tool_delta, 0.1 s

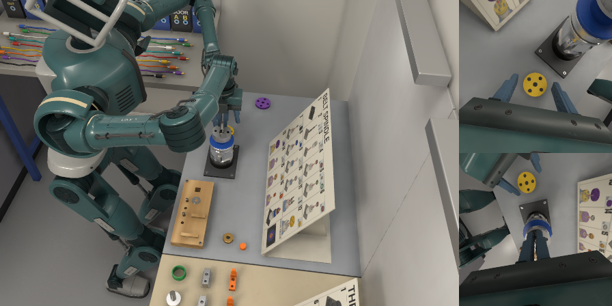R -10 943 936, 0 100 -1, 99 0 -12, 6. L 3 1057 1046, 20 87 -46, -92 0 -39, 68. Base. Camera 1103, 1 76 65, 100 -1 0

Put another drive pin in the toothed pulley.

R500500504500500500494 B500500500
